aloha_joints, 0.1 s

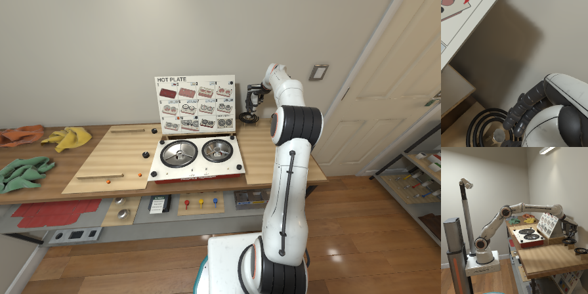R joints 14 37 61 3 57 -45, 826 -118 122, -1 1 -100, 99 14 -1, 16, tips 22 48 177, 34 85 178, 9 85 178, -14 57 94, -30 55 85. Torso joints 432. Base. Head -5 45. Camera 23 149 621, 70 -6 -71, -9 -100 0
[0.248, 0.647, 1.059, 0.049, 1.002, -0.784, 0.12, 0.022, 0.048, 0.177, 0.034, 0.085, 0.178, 0.009, 0.085, 0.178, -0.014, 0.057, 0.094, -0.030, 0.055, 0.085, 0.432, 0.000, 0.000, 0.000, -0.087, 0.787]

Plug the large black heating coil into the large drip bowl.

[0.194, 0.628, 1.120, -0.114, 0.878, -0.430, 0.12, 0.022, 0.048, 0.177, 0.034, 0.085, 0.178, 0.009, 0.085, 0.178, -0.014, 0.057, 0.093, -0.030, 0.055, 0.085, 0.432, 0.000, 0.000, 0.000, -0.087, 0.784]
